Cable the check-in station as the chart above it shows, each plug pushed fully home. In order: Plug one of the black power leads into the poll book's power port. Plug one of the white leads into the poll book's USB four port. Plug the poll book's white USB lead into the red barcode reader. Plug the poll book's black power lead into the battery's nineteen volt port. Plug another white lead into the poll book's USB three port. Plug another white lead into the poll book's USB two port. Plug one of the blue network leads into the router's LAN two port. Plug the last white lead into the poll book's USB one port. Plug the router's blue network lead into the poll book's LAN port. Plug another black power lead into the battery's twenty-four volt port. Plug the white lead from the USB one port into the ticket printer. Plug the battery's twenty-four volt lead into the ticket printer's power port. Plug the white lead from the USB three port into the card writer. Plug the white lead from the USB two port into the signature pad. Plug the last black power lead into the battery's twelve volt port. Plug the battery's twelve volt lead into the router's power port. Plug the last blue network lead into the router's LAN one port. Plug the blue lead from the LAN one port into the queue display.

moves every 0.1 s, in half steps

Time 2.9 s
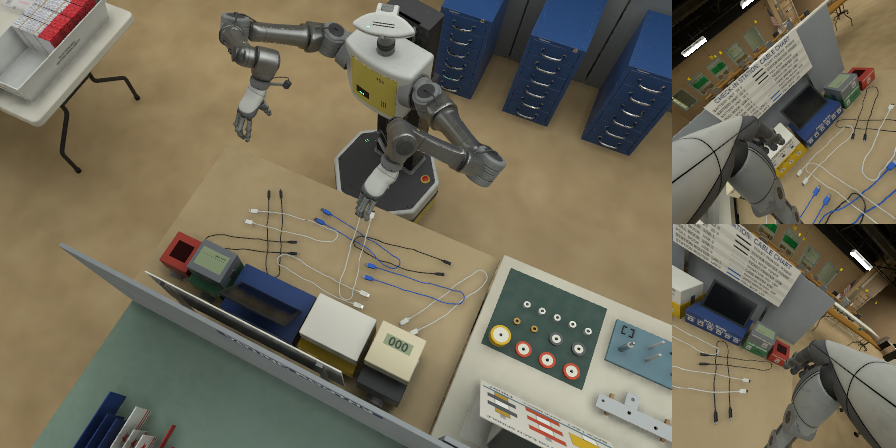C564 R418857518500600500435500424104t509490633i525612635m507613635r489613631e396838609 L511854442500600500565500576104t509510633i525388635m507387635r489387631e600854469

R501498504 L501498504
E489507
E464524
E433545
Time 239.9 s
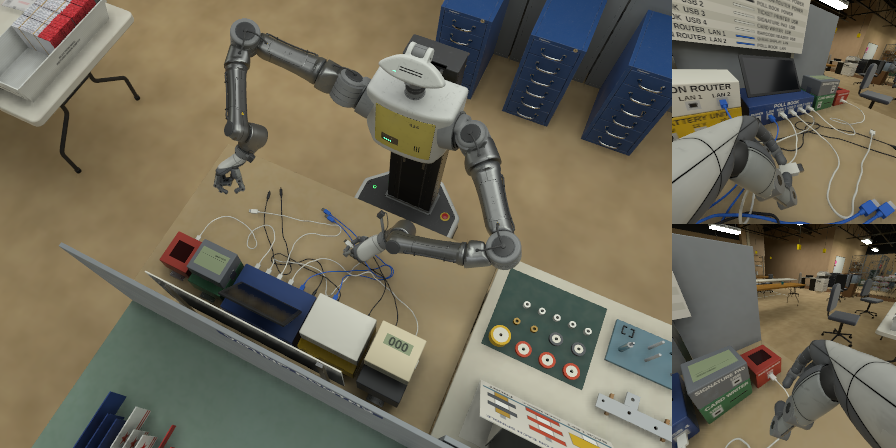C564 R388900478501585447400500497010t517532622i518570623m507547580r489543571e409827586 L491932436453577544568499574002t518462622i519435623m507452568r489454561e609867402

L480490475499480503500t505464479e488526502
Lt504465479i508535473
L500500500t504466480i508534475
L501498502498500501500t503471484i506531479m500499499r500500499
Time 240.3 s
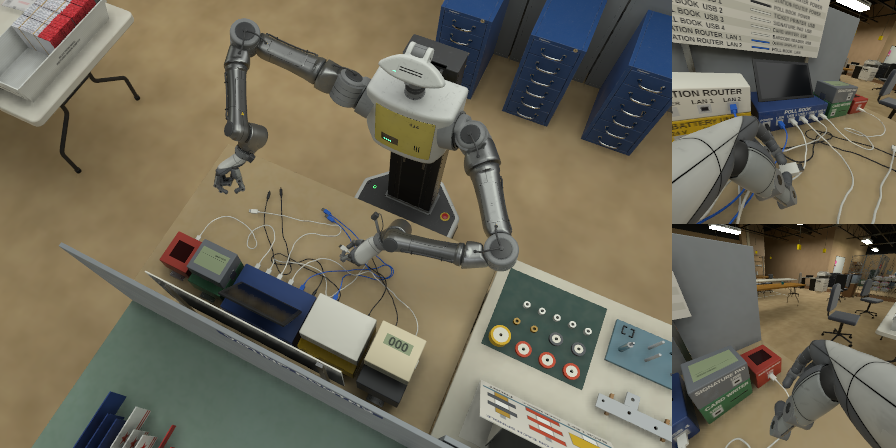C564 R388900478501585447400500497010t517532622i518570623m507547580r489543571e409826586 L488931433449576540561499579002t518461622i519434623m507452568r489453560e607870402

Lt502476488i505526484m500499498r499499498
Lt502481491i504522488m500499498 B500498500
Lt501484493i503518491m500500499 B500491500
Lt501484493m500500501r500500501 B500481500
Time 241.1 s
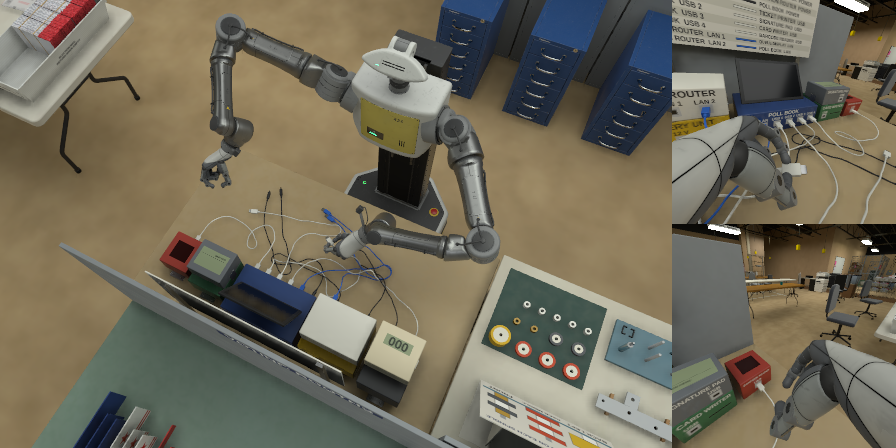C564 R373900485501585447400500497010t517532622i518570623m507547580r489543571e394826594 L473931440449576539561500579003t518462622i526436623m507451567r488453560e592870410

B502440502
B502436502
B501435501
B501435501
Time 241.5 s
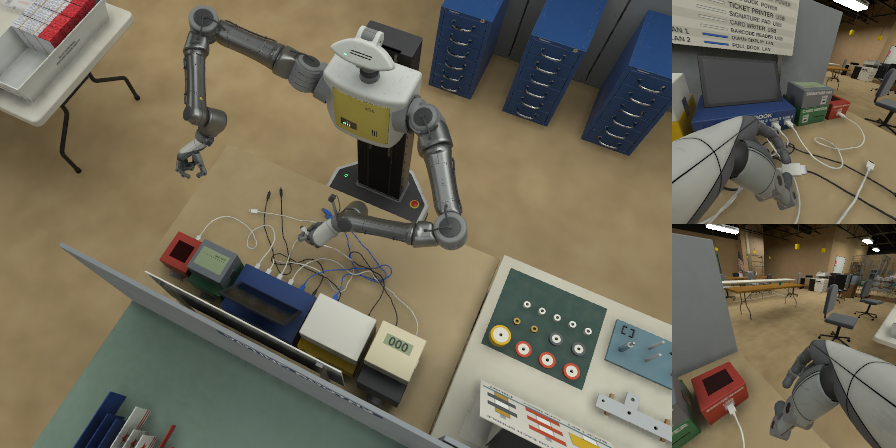C564 R349900496502585447400500497010t517532622i518570623m507547580r489543571e369826605 L449931452449576539560500580002t518462622i526436623m507452567r488453560e569870423

B502437502
Lt505483493i497518490r500501501 B502440502
Lt505483493 B501446501
Lt505483493i500517491 B501454501
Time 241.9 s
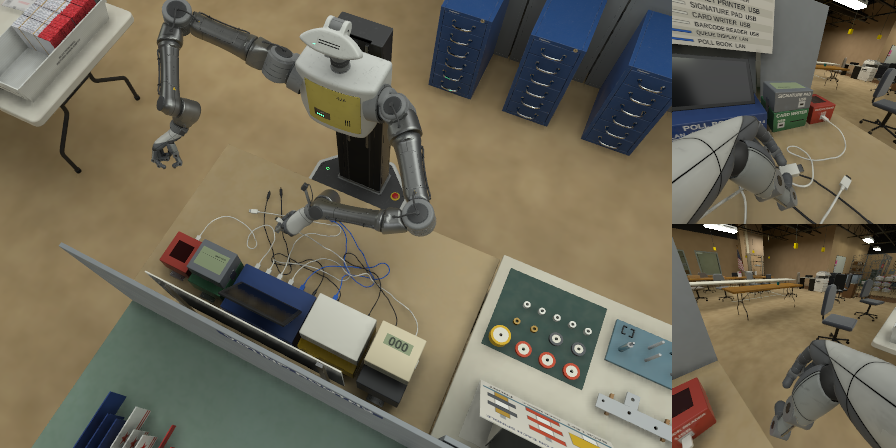C564 R326900507502585447400500496010t517532622i518570623m507547580r489543571e346826616 L426931463449577539560500580003t517463622i518436623m507452567r489453560e547870434

Lt505482492i503516491 B501463501
Lt505482492 B500472501
Lt505483492 B500483500
Lt505483493
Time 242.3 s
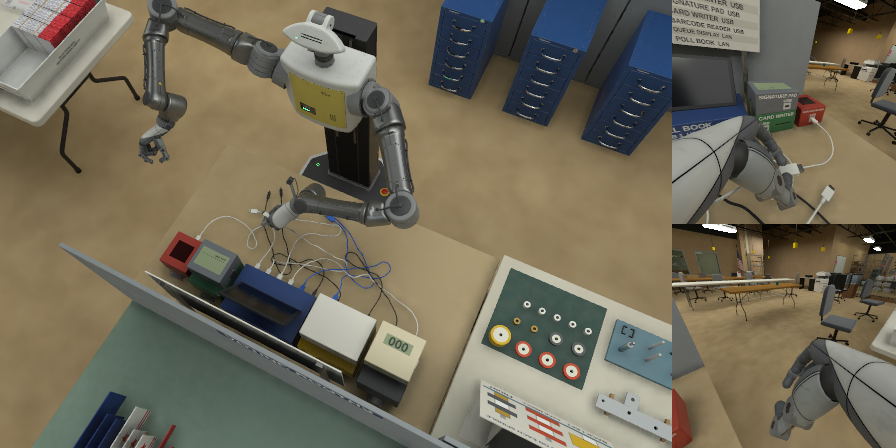C564 R315900512502585447400500496010t517532622i518570623m507547580r489543571e335826621 L415931469449577539560500580003t518463622i518435623m507452567r488454560e536870440

Lt505483493
Lt505483493
Lt505483493
Lt505483493
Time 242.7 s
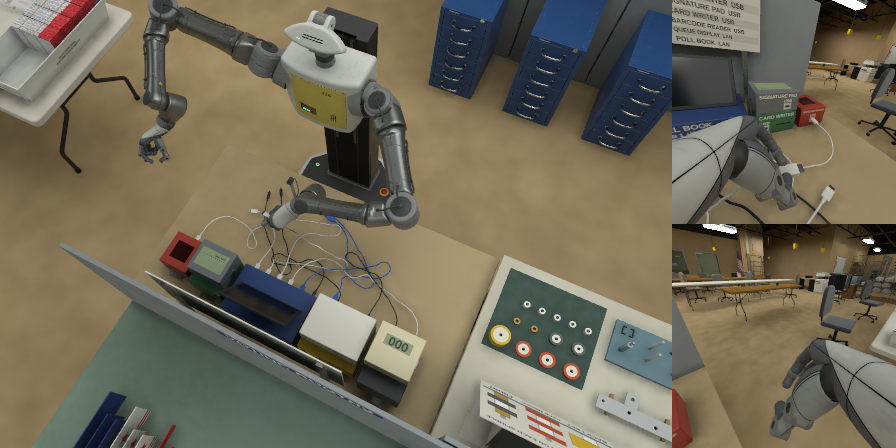C564 R316900512502585447400500496010t517532622i518570623m507547580r489543571e335826621 L416931469448576539560500580003t518463622i519435623m507452567r488454560e536870440

Lt505483493
Lt505483493
Lt505483493
Lt505483493i503517491
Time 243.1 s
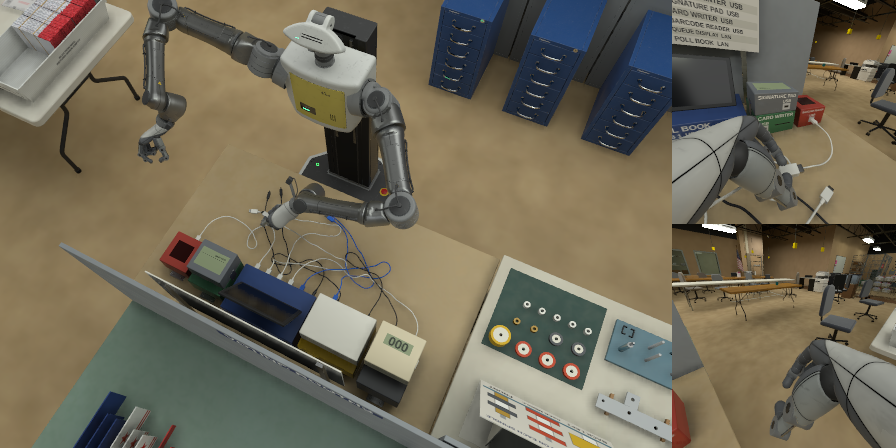C564 R315900512502585447400500496010t517532622i518570623m507547580r489543571e335826621 L415931469448576539560500580003t518463622i519435623m507452567r488454560e535870440

Lt505483493
Lt505483493
L495500494t505483493
L483502480t505483493
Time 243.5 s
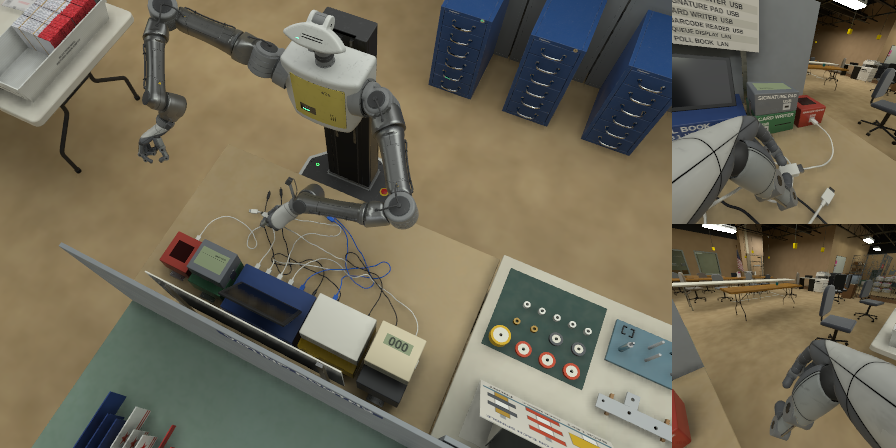C564 R315900512502585447400500496010t517532622i518570623m507547580r489543571e335826621 L414932468448576539560500580003t518463622i518436623m507452567r488454560e535870440

L472504467500492500500t505483493
L464504460500476500500t505483493
L464508460500462500500t505481492i504519490
L468510465498450501500t506477490i505522487
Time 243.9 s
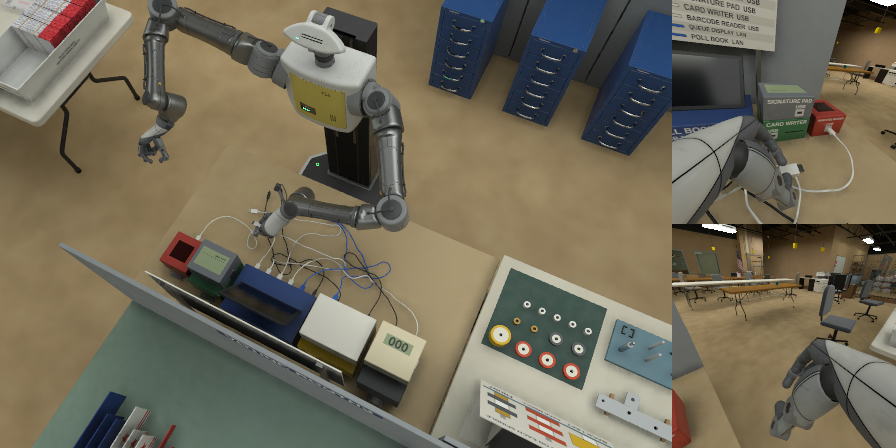C564 R315900512502585447400500496010t517532622i518570623m507547580r489543571e335826621 L406934459442577528543499590003t518463622i519436623m507452567r488454560e528875440

L471510470498444501500t506473487i506525484
L475510474498440501500t507470484i507528480
L477512478498440501500t507466481i508531477
L480512483498440501500t508463479i509534474
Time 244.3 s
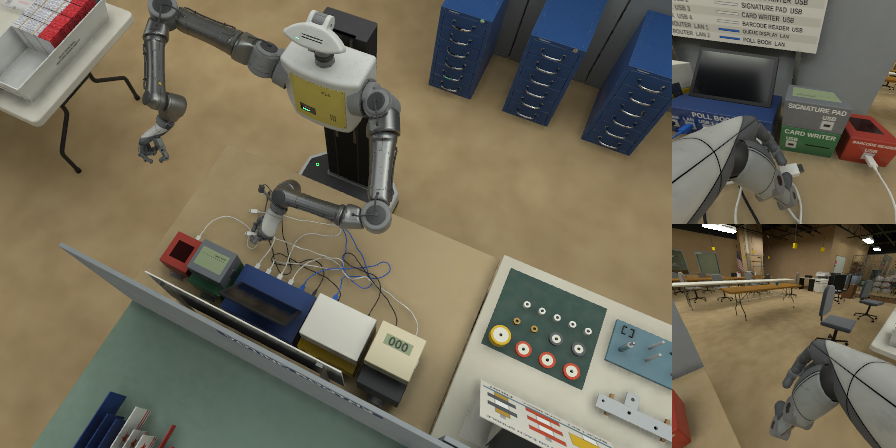C564 R315900512502585447400500496010t517532622i518570623m507547580r489543571e335826621 L400936452435576503503499600003t518462622i519435623m507452567r488454560e516887443

L483512484497440499500t507463479e403518521
L484512486497438499500e389480517
L485512488497438499500t507465479i509536473e384462520
L486512490499440498500e385456526
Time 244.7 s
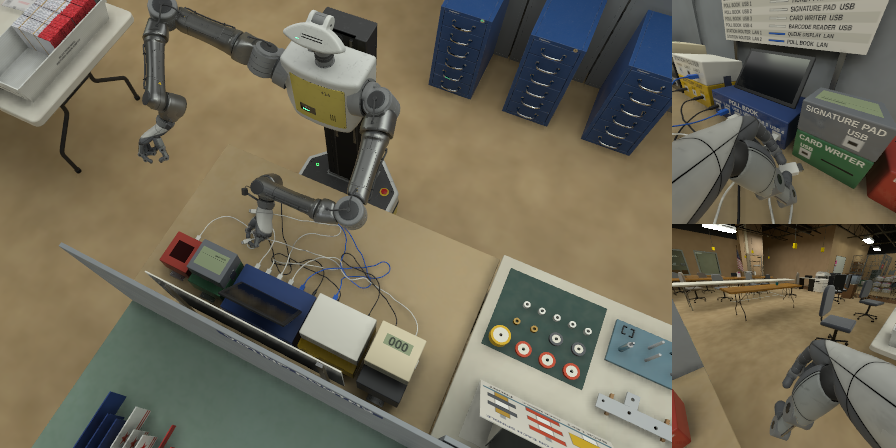C564 R315900512502585447400500496010t517532622i518570623m507547580r489543571e335826621 L397940448441576475460499592002t518460622i518434623m507452567r488454560e495886447

L487510489499440498500e388460536
L487510489499440498500e392462543
L487510489499440498500t505464478i509537472e398470551
L488508490499442498500t505464478e407480555
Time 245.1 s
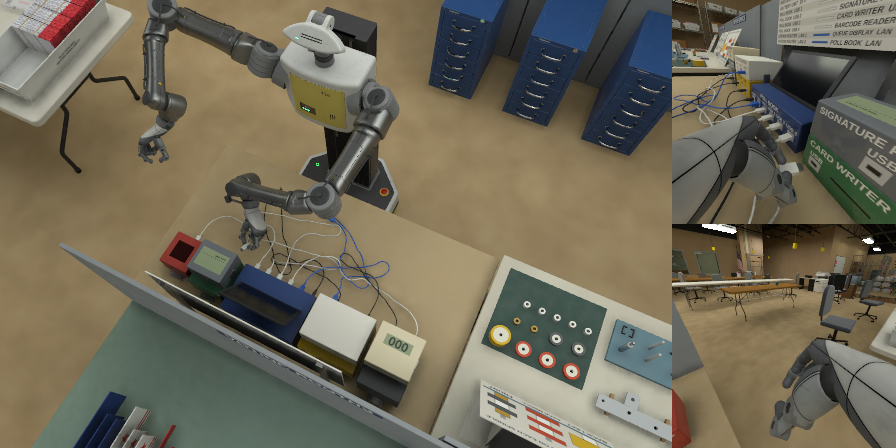C564 R315900512502585447400500496010t517532622i518570623m507547580r489543571e335826621 L394942444457577452425500566001t518460622i518433623m507452567r488454561e473878455

L489508492499448498500t505464478e420486555
L491510491500458500500t505464478i509538472e436494549
L489516483500472500500t505464477e450494542
L488528472t505464477e461496534
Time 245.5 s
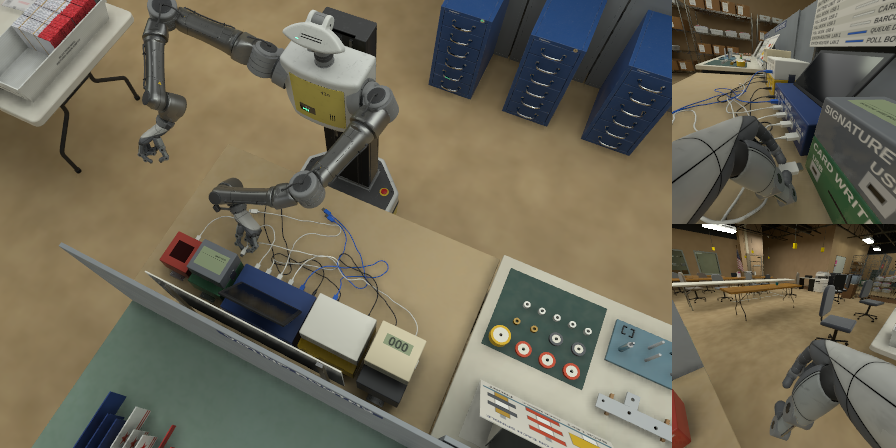C564 R315900512502585447400500496010t517532622i518570623m507547580r489543571e335826621 L392946441472577442410500544001t518459622i518432624m507452567r488454561e459876465

L489528474t504468480i508536475r500500499e474498525
L495512487501500502500t505465477i509539471
Lt505465477
Lt504466479i508537473
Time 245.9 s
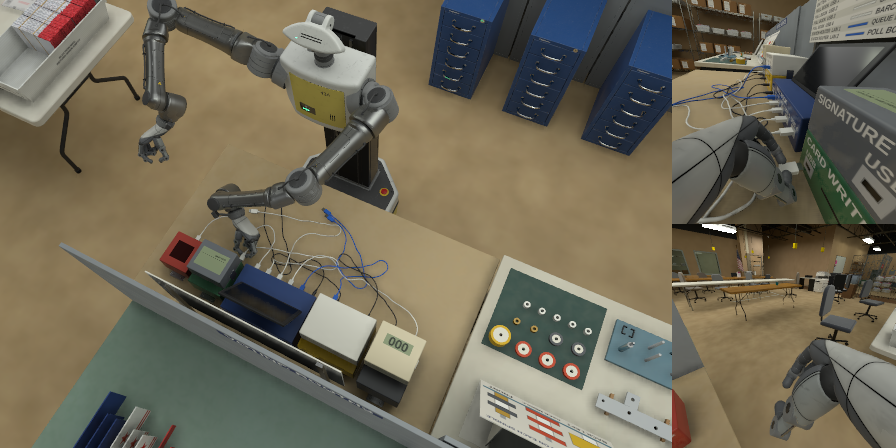C564 R315900512502585447400500496010t517532622i518570623m507547580r489543571e335826621 L391949438472577442410500544001t518459622i519433624m507452567r489454560e456875468

Lt503471483i507534478m500499499r500499499
L501496502501500502500t503476487i506530483m500499498r500499498
L501494502502498508500t502481490i504525487m500499498r500499498
L500492500501498511500t502484492i504522490r500499500
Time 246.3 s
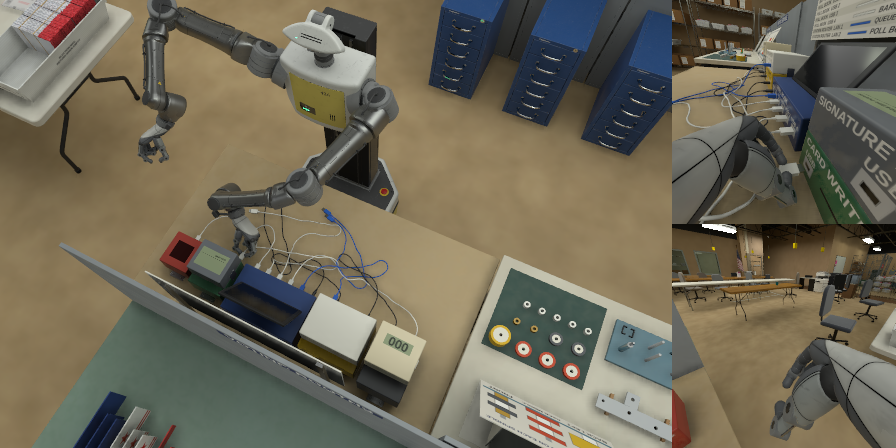C564 R315900512502585447400500496010t517532622i518570623m507547580r489543571e335826621 L390949438469576443410496543002t518461622i519434624m507450565r489453558e457875467

L501494497t502482492m500500501r500500501
L499498498t502482492
L499498498t502482492m500501502
Lt502481492r500500501
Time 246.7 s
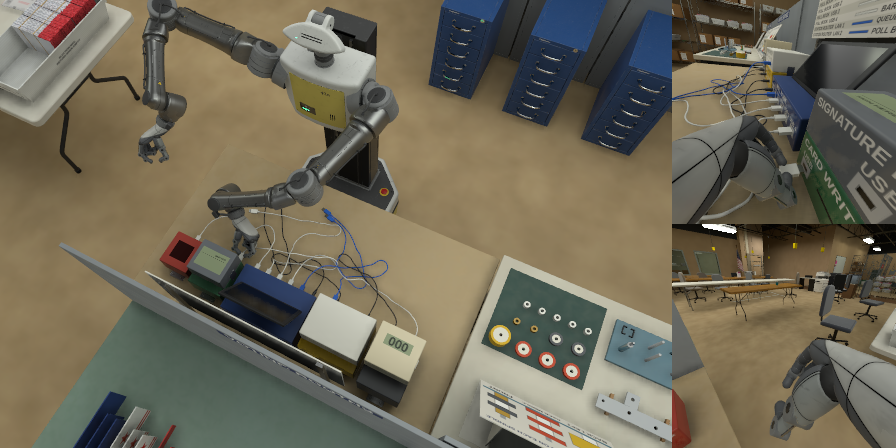C564 R315900512502585447400500496010t517532622i518570623m507547580r489543571e335826621 L390948437468576443410495543003t518462622i518435624m507451567r489453559e457875467

Lt502481492
Lt502481492
Lt502481492
Lt502481492
L502498499t502481492
L504498498499500503500t502481492
Lt502481492
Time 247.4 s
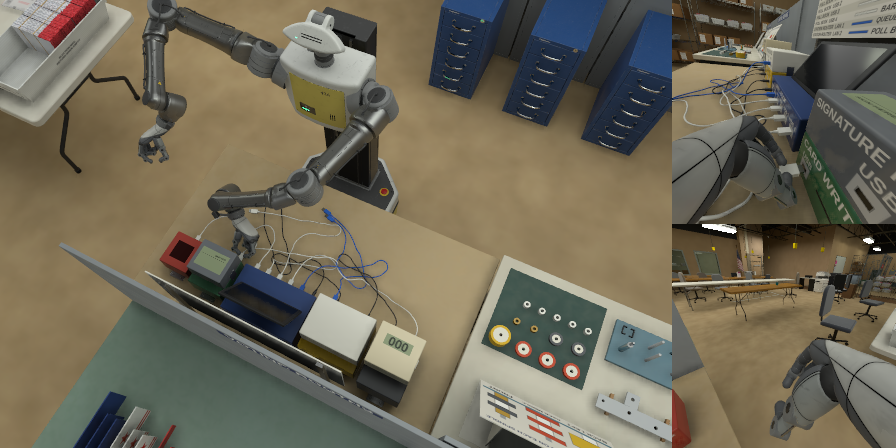C564 R315900512502585447400500496010t517532622i518570623m507547580r489543571e335826621 L390948437468575443410495543002t518462622i518435624m507451567r489453560e458875466

L504498498501500502500t502481492
L501498497t502481492
L501498497t502481492
L499498498t502481492
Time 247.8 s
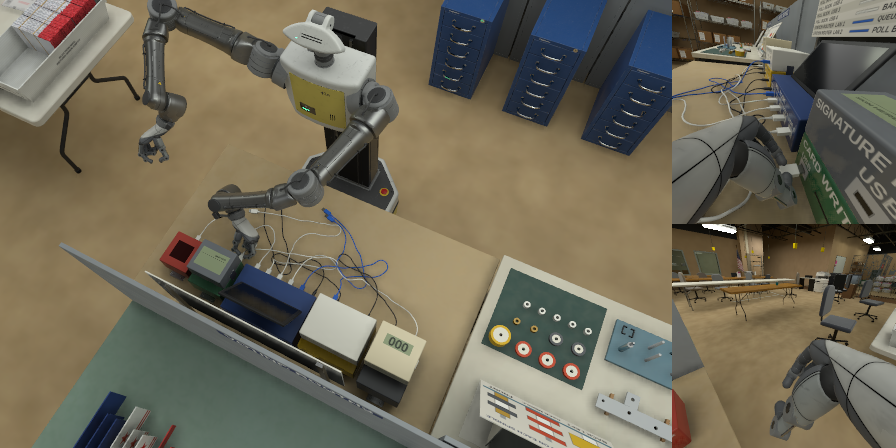C564 R315900512502585447400500496010t517532622i518570623m507547580r489543571e335826621 L390948436467575443410494543002t518462622i518435624m507451567r489453560e458875466

L500496496t502481492
L500496496t502481492
Lt502477489i505524486
Lt503474487i506527483
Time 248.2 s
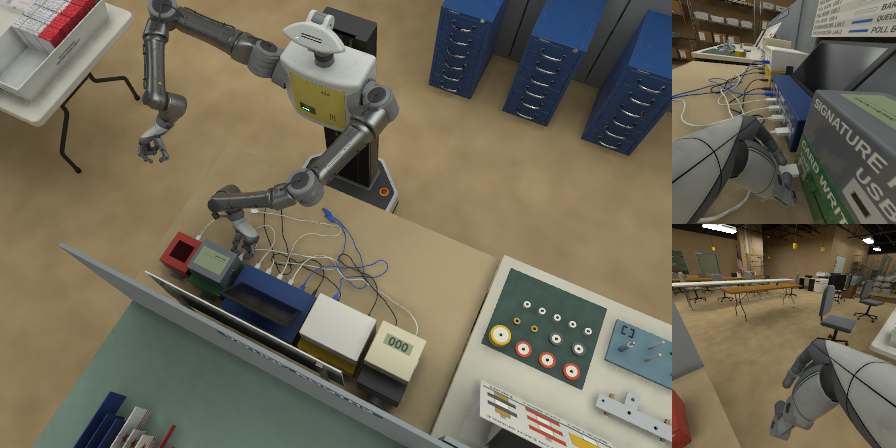C564 R315900512502585447400500496010t517532622i518570623m507547580r489543571e335826621 L389948436467575443410494543002t518462622i519435624m507451567r489453560e458875466

Lt504470484i507530480
Lt504467481i507533476
Lt505462477i509537471
Lt505462477
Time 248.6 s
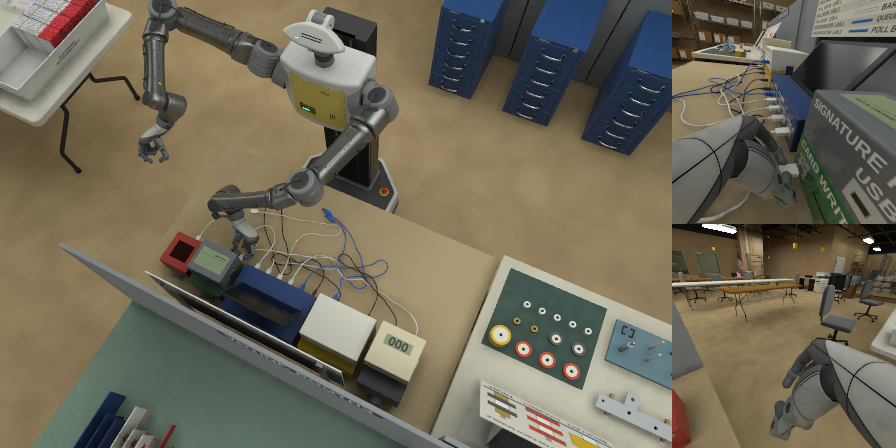C564 R315900512502585447400500496010t517532622i518570623m507547580r489543571e335826621 L389948436467575443410494543002t518461622i519434624m507451567r489453560e458875466

Lt505463477
L500500496t505463477
L499500494t505463477
L497498490t505464477
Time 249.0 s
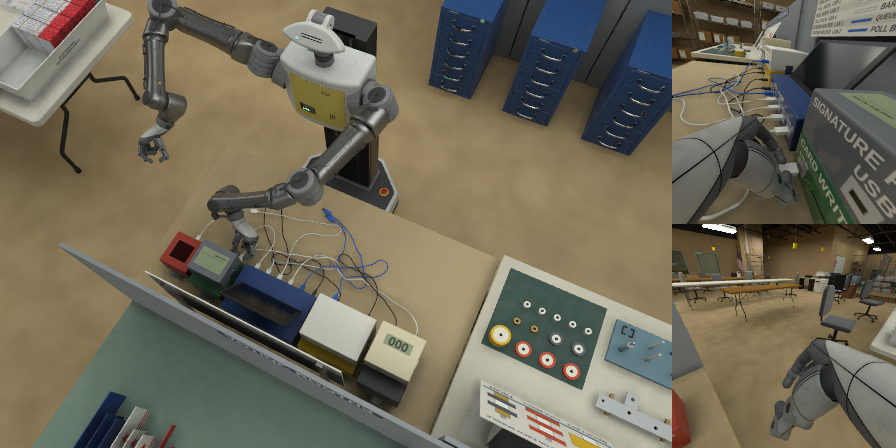C564 R315900513502585447400500496010t517532622i518570623m507547580r489543571e335826621 L389948436467575443410494543001t518460622i519433624m507451567r489453560e457875467

L496498484t505464477
L494498480t505464477i509539471
L492498477t505465478
Lt505465478
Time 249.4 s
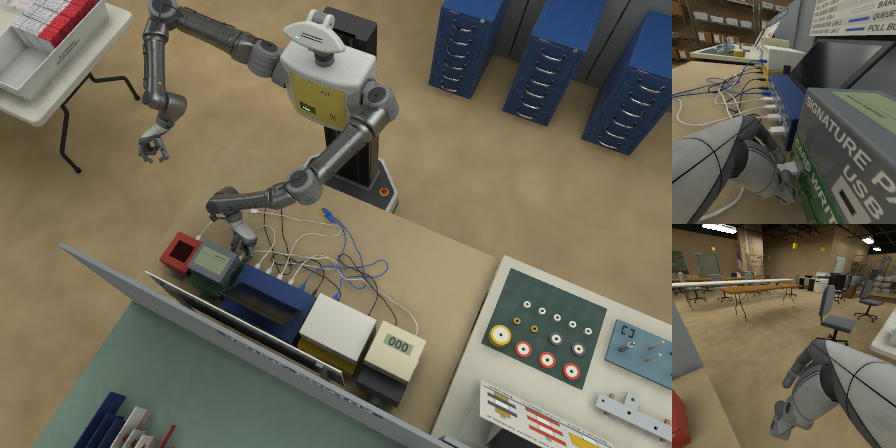C564 R315900513502585447400500496010t517532622i518570623m507547580r489543571e335826621 L388948434468576443410494543001t518459621i518431623m507451567r489453560e457875468

L499498485t505465478
Lt505465478
Lt505465478
Lt505465478r500501500
L502498495t503473485i507533480m500501503r500502502
L504498503t500493495i503516493m500501506r501503507
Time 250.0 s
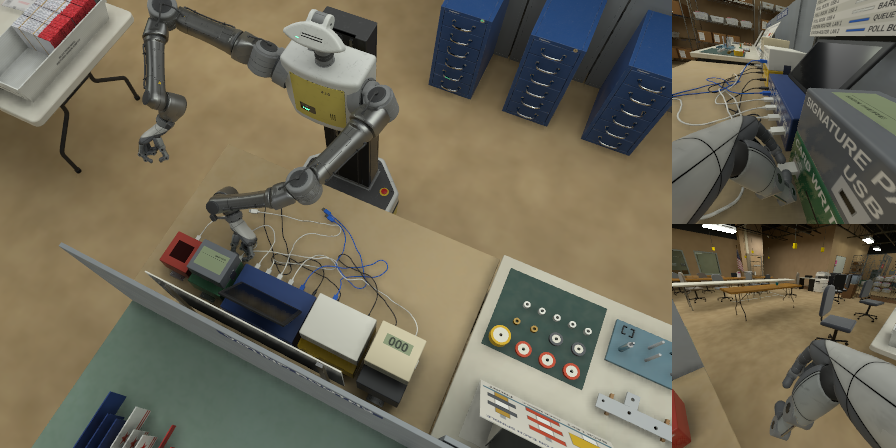C564 R315900512502585447400500496010t517532622i518570623m507547580r489543571e335826621 L388948434467575443410494543001t518459622i518432623m507452569r489454561e457875468

L505498504t498509500i500500499m500503509r500501508
Lt498512500i499496500m500501509r500500508
Lt498512502i499494501m500500507r500501507
L503494505t499506501m500500502r500501506
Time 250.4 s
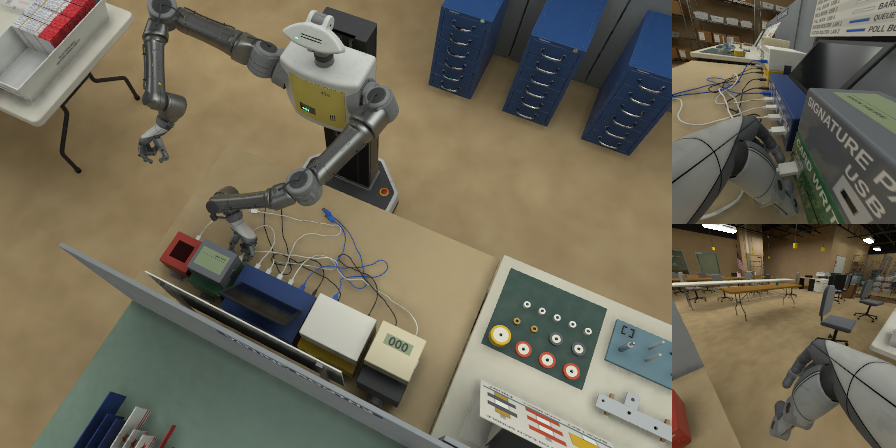C564 R315900512502585447400500496010t517532622i518570623m507547580r489543571e335826621 L388948435467575443410494543014t516471622i518428624m507454580r489456572e457875467

L510474515t500501500i500499500m500499501
L518452527t500499500i500501500r500500502
L523446535500508500500t500499500r500500498
L524456537499518498500
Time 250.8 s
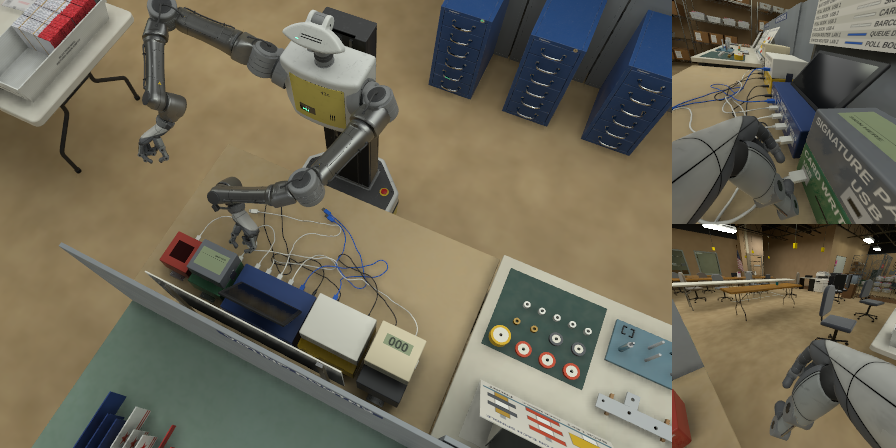C564 R315900512502585447400500496010t517532622i518570623m507547580r489543571e335826621 L391940441465575444412494547014t516471622i518428624m507453580r489456573e459869464

L522468534499532498500
L522476529499546498500
L524480533500554496500
L522482538500558496500
